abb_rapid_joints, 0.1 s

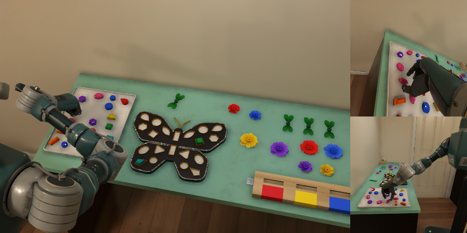R joints 49 -9 -75 83 5 -104 87, 495 197 817, 4 -2 -100, 96 -27 4, 15, tips 15 25 125, 15 68 126, 6 43 74, -10 40 66, -21 39 59. Torso joints 667. Base. Camera -218 -618 1967, 57 31 -76, 44 -90 -4
MoveAbsJ [49.2,-8.9,-74.5,82.6,5.1,-104.2,86.6], vmax, fine, tool0;
g_MoveTo 15.5;
Set_thumb [15.1,24.9,124.7];
Set_index [15.3,67.7,125.5];
Set_middle [6.4,43.2,74.1];
Set_ring [-9.9,40.2,66.0];
Set_little [-21.5,38.8,59.2];
Set_torso [666.9];
Set_base [0.0,0.0,0.0];

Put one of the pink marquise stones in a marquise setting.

MoveAbsJ [50.2,-8.1,-77.6,81.5,7.6,-101.9,89.5], vmax, fine, tool0;
g_MoveTo 15.7;
Set_thumb [14.9,24.9,124.6];
Set_index [15.2,67.9,125.5];
Set_middle [6.3,43.1,74.1];
Set_ring [-9.9,41.0,65.3];
Set_little [-20.9,38.9,58.9];
Set_base [0.0,-0.2,0.0];
